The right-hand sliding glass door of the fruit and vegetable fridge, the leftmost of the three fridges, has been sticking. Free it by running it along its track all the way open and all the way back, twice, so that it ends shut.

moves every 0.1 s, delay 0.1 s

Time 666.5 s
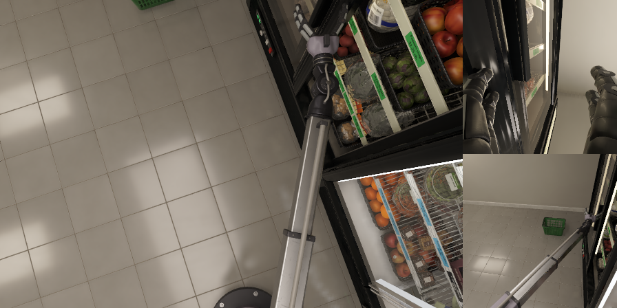C582 R576754395502500600400500502123t518435649i518574647m482574647r482435650e570754309

R519500494t500486496r500485495
R517500492500503500500t500480494r500480493
R517500489t500477492r500476491
R519500486500503500500t500474491r500474490
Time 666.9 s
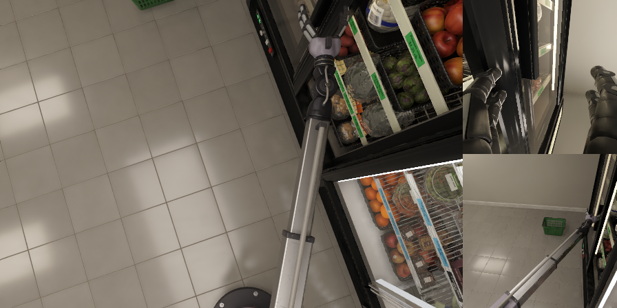C582 R578754392506500600400500506118t518441651i518574647m482574647r482441651e570754306

R520501484t500472489r500472489
R515501482500502500500t500490495r500488495
R505500481t500507503r500505502
R505499480500501500500t500510505r500510505
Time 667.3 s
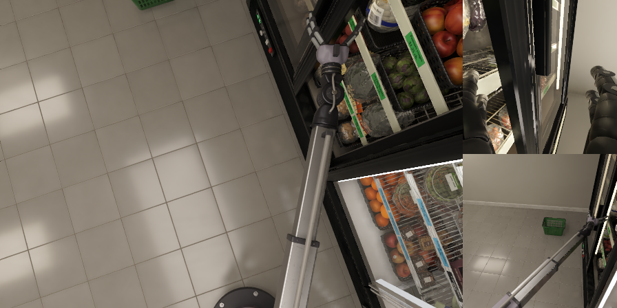C582 R584754386509500600400500509126t518416642i518574647m482574647r482416642e574754299

R508500482500501500500t500507503
R504500489r500504502
R500500496
hold
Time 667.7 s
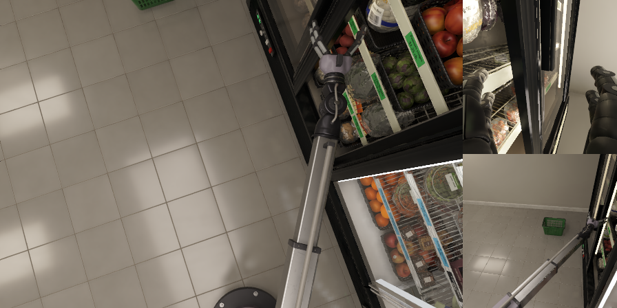C582 R586754379510500600400500510126t518426646i518574647m482574647r482425647e575754294

hold
R502500503500502500500t500503500i500497500m500497500r500503500
R504500505500503500500t500509500i500491500m500491500r500509500
R504500507500504500500t500512501i500488500m500488500r500512500
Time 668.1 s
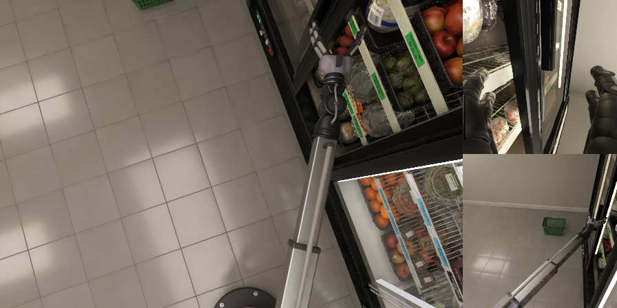C582 R587754380511500599401500511126t518428646i518572647m482572647r482428647e574754295

R505500506500504500500t500511500i500489499m500489499r500511499
R504500506500504500500t500508500i500489500m500489500r500511500
R505500506500504500500t500506500i500489500m500489500r500511500
R504500506500504500500t500505500i500488500m500488500r500512500
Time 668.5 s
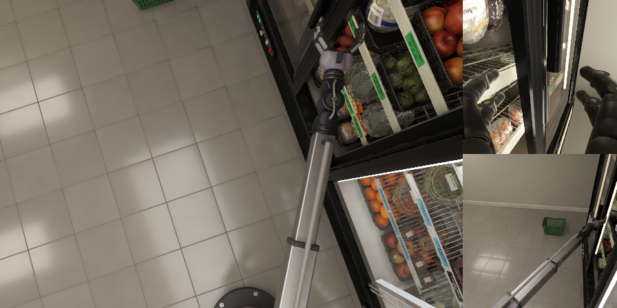C582 R589754383517500599401500517099t518442647i518557647m482557647r482443647e573754298

R505500506500504500500t500506500i500489500m500489500r500511500
R505500506500503500500t500507500i500489500m500489500r500512500
R505500507500503500500t500508500i500495500m500495500r500505500
R504500507500504500500t500508500i500495500m500495500r500505500
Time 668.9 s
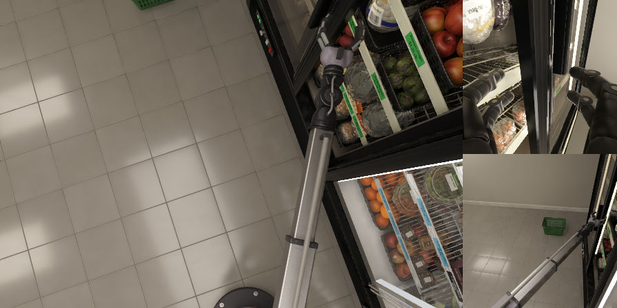C582 R591754385522500598402500522078t518450647i518543647m482544647r482457647e572754301

R504500506500504500500t500509500
R504500506500504500500t500501500i500492499m500492499r500508499
R505500506500504500500t500513499i500476496m500476496r500524496
R504500507500504500500t500501500i500499500m500499500r500501500
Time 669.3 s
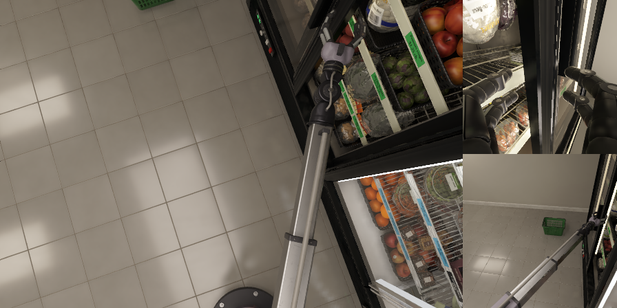C582 R593754388528500596404500528064t518457647i518537646m482537646r482463646e571754305

R504500506500504500500t500501500i500507501m500507501r500493501
R504500506500504500500
R505500506500503500500
R506500503500502500500
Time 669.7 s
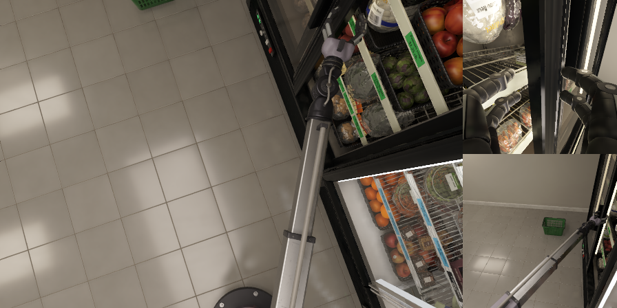C582 R595754391533500594406500533062t518460647i518538647m482538647r482462647e570754309

R509500499
R510500497500502500500i500501500m500501500r500499500
R509500497500502500500
R509500497500503500500
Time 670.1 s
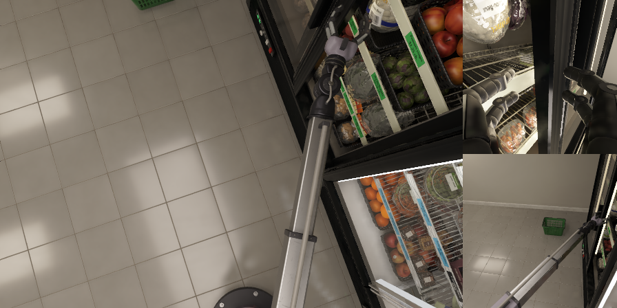C582 R599754391535500593407500535063t518460647i518539647m482540647r482461647e572754309

R511500496500504500500
R513500495500505500500
R514500495500506500500
R512500496500505500500i500497500m500497500
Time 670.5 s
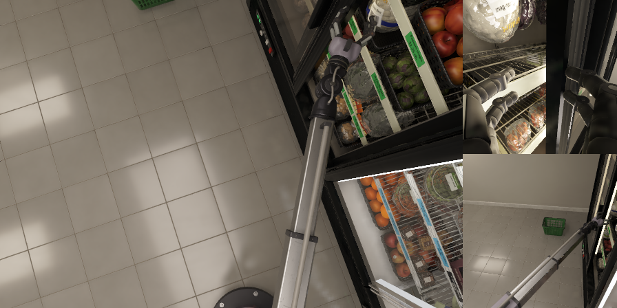C582 R603754389540500591409500540068t518460647i518544647m482544647r482460647e573754308

Ri500493500m500493500
Ri500490500m500490500
R507500500i500488500m500488500
R508500500i500486500m500486500
R512500498i500485500m500485500
R516500496i500483499m500484499
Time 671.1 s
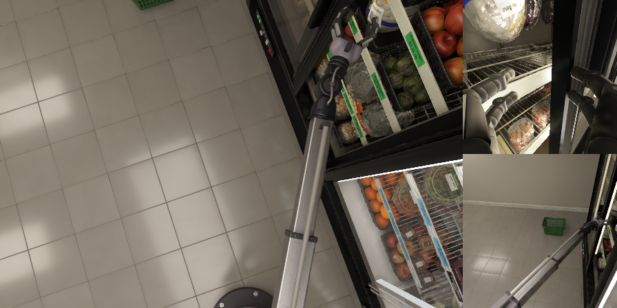C582 R604754388542500591409500542071t518460647i518548647m482548647r482460647e573754308

R520500494i500482499m500482499
R522500493i500480499m500480499
R522500491i500477499m500477499
R522500491i500475498m500475498
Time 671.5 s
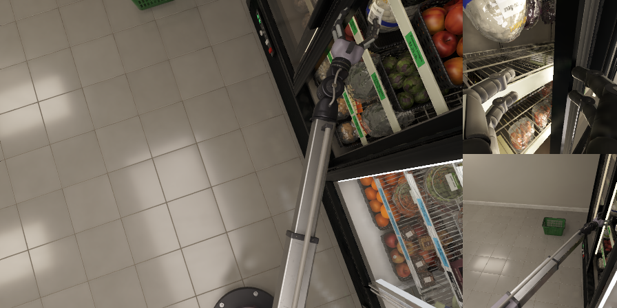C582 R605754387541500591409501541074t518460647i518550646m482550646r482460647e575754306

R522500490i500473498m500473498
R522500491i500471497m500472497
R521500493i500470497m500470497
Ri500468497m500469497
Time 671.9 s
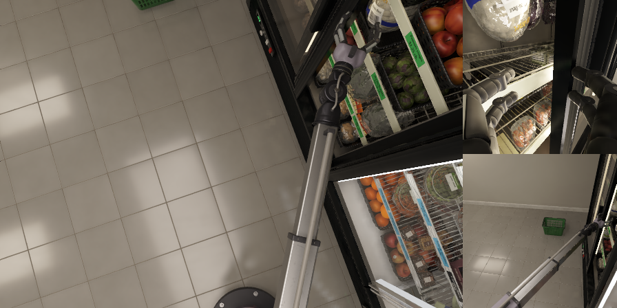C582 R606754384540500592408501540072t518460647i518549646m482548646r482460647e576754302

Ri500468496m500469496
Ri500468496m500469496
R522501499i500468496m500469496
R523501494i500468495m500468495
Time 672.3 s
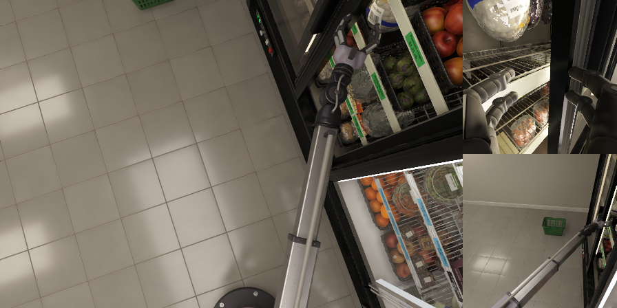C582 R606754383539500592408501539069t518460647i518545646m482545646r482460647e576754302

R524501488i500467495m500468495
R525500482m500468495
R524500480i500467494m500468495
R523500487i500467494m500468494
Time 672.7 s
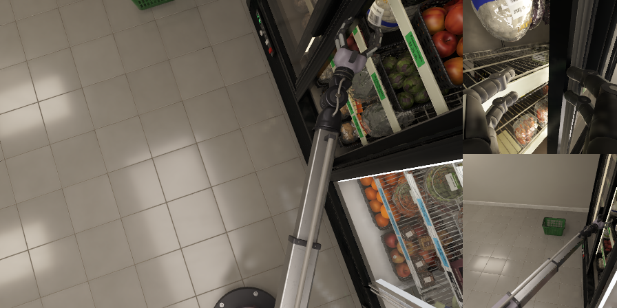C582 R606754378540500592408501540065t518460647i518541646m482541646r482460647e577754296

hold
Ri500475496m500477496
Ri500480497m500481498
R523503509i500483498m500484499
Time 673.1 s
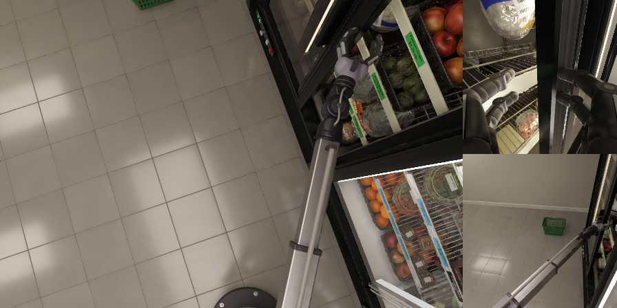C582 R606754373538500592408501538054t518460647i518530644m482530644r482460647e577754293

R519503501500505501500t500495500i500491501m500492501r500494500
R513503491t500489500i500499503m500501503r500489500
R509503489500504500500t500484500i500507504m500509504r500484500
R506501491t500483500i500516503m500517503r500483500
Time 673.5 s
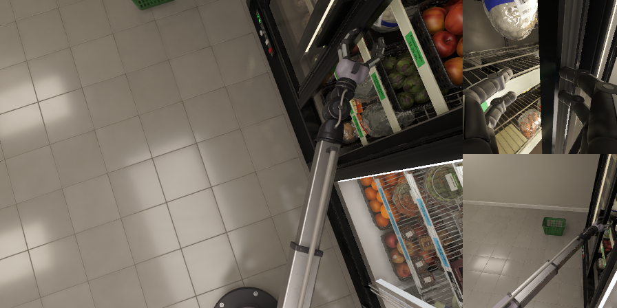C582 R608754370540500592408500540067t518452647i518535647m482535647r482453647e577754289

R505501493500504500500t500484500i500526502m500527502r500482500
R504501491500505500500t500483499i500533498m500532498r500482499
R505500485500507500500t500490500r500487499
R508500480500509500500t500493500i500513497m500512497
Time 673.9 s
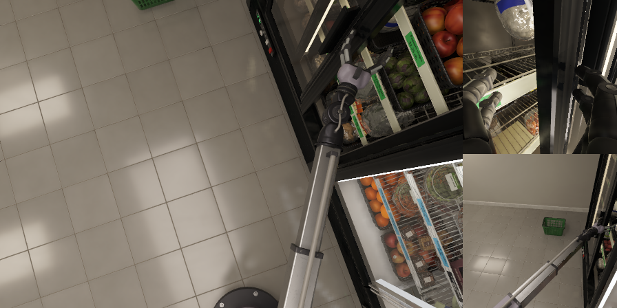C582 R610754366545500590410500545120t518430647i518566649m482567649r482430647e576754286

R509500477500512500500t500496500i500504498m500504498r500498500
R508500474500514500500t500499500
R508500469500514500500
R510500464500514500500t500501500
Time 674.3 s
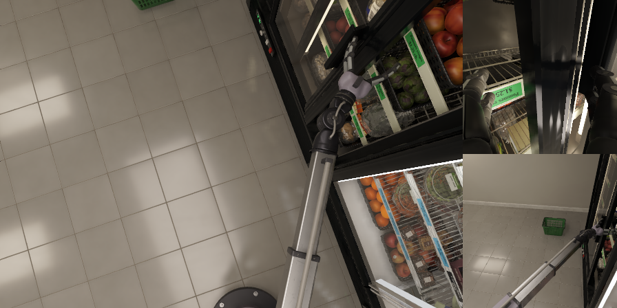C582 R614754355560500580420500560126t518426647i518573647m482573647r482426646e571754280

R509500464500513500500
R507501465500513500500i500502499m500502499
R504500465500514500500i500503499m500503499
R504500463500515500500
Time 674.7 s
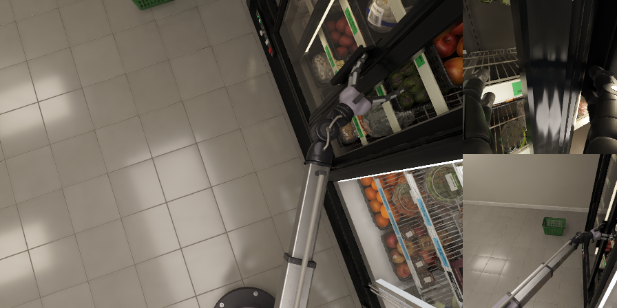C582 R618754339574500568432500574126t518426647i518573647m482573647r482426646e566754272

R502500463500516500500
R500500463500518500500
R499500465500519500500
R500500465500519500500
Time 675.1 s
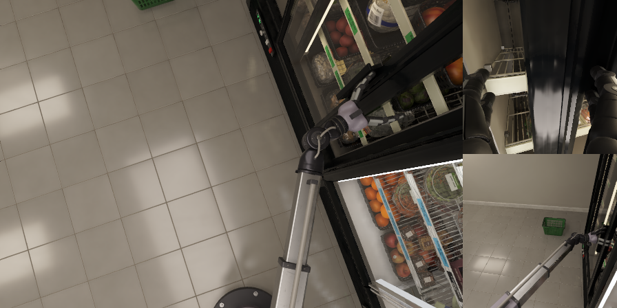C582 R619754322588500548452500588126t518426647i518573647m482573647r482426646e559754268

R502501464500517500500
R505501462500514500500
R507500463500510500500
R508500464500507500500
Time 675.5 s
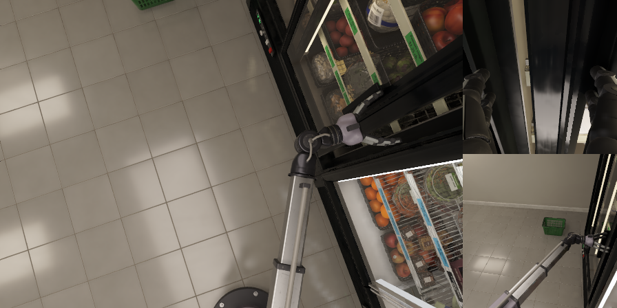C582 R621754305596500527473500596126t518426647i518574647m482574647r482426646e557754263

R508500470500504500500
R508500475500503500500m500501499
R506500482
R504501490m500505498
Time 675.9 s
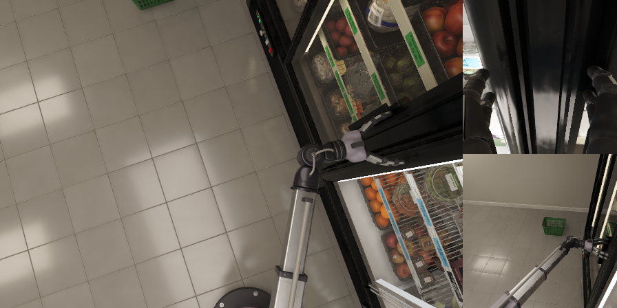C582 R624754292598500521479500598126t518426647i518572647m482572647r482426646e559754254

R503500493i500501500m500502500
hold
Rm500499500
Rm500499500
